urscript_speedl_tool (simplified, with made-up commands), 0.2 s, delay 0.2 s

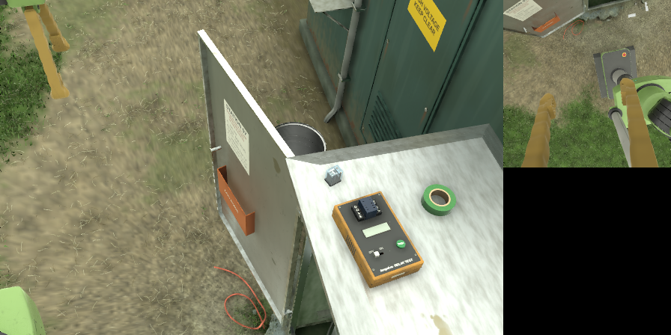R -309 559 601, 0 100 0, 20 0 -98, 96. Camera 847, 0 81 58, 100 0 0

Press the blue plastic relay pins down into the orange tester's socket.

speedl(in_tool([0.078, 0.018, 0.023, 0.01, -0.01, -0.05]), a=5)
rq_move(106)
